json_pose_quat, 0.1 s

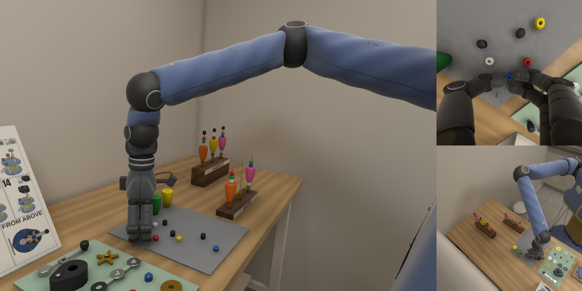R 675 242 2, -1 0 -100, -93 36 1, 6, tips 0 -17 158, 15 14 160, -15 9 160. Base. Camera 43 453 393, 81 -55 -22, -54 -84 7
{"arm": {"position": [0.675, 0.242, 0.002], "rotation": [0.003, 0.566, -0.825, -0.003], "gripper": 0.006, "thumb": [0.000, -0.017, 0.158], "index": [0.015, 0.014, 0.160], "middle": [-0.015, 0.009, 0.160]}, "base": [0.000, 0.000, 0.000]}

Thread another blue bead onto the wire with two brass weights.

{"arm": {"gripper": 0.004, "thumb": [0.000, -0.015, 0.158], "index": [0.015, 0.013, 0.161], "middle": [-0.015, 0.011, 0.160]}}
